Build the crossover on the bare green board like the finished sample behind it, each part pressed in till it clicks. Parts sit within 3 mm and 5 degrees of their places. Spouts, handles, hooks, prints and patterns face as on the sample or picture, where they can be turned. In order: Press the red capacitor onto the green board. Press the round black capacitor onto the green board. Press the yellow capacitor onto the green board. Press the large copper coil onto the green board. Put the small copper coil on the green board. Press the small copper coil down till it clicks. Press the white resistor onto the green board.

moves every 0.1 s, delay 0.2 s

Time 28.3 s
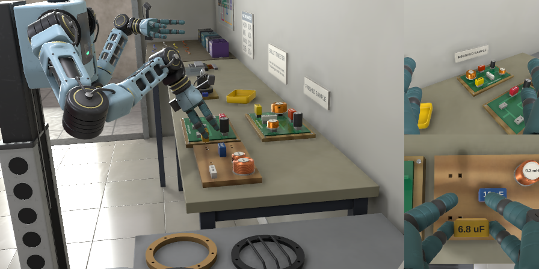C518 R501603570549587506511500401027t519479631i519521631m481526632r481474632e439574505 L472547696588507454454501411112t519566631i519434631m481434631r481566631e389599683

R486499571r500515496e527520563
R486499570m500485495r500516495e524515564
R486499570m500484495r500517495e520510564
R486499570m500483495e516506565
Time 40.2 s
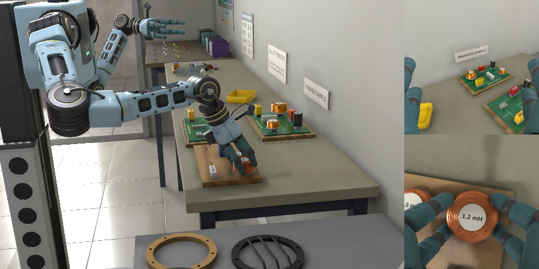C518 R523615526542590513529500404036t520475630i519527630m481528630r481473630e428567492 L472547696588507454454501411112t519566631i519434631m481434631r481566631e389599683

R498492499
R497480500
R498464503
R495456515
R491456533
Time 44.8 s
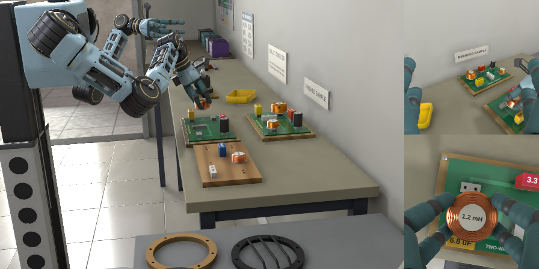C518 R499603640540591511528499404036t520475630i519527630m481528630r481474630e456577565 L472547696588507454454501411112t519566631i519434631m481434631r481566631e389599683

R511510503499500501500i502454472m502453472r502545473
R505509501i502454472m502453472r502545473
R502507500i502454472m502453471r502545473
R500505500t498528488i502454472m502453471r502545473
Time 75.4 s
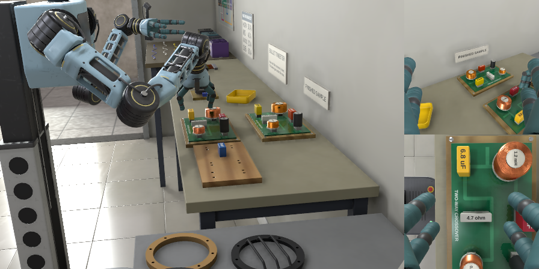C518 R491595620495590543599500511074t519455631i519545631m481545631r481455631e458576534 L472547697588507454454501411112t519566631i519434631m481434631r481566631e389599683

R475474475e501487474
R481482481e501489479
R488489488
R493494494
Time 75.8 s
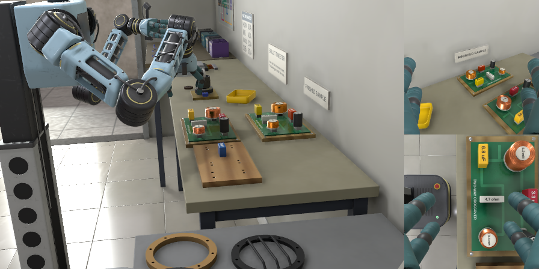C518 R482583611496590543599499511074t519455631i519546631m481545631r481454631e458572526 L472547696588507454453501411112t519566631i519434631m481434631r481566631e389599683

hold
hold
hold
R499500499
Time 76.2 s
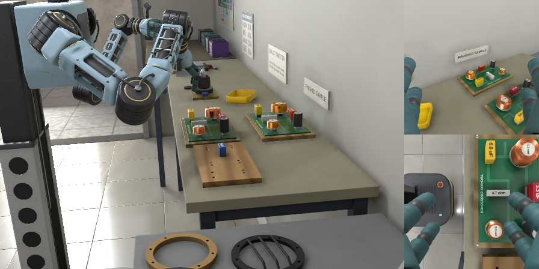C518 R480581609495590543599500511074t519455631i519546631m481545631r481454631e458572525 L472547696588507454454501411112t519566631i519434631m481434631r481566631e389599683

hold
hold
hold
hold
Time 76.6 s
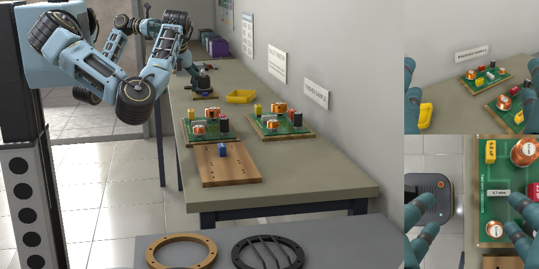C518 R480581609495590543599500511074t519455631i519546631m481545631r481454631e458572525 L472547696588507454454501411112t519566631i519434631m481434631r481566631e389599683

hold
hold
hold
hold
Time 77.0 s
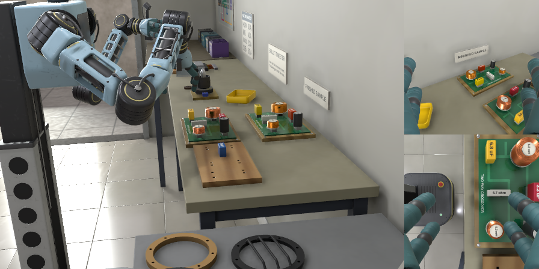C518 R480581609495590543599500511074t519455631i519546631m481545631r481454631e458572525 L472547696588507454454501411112t519566631i519434631m481434631r481566631e389599683

done
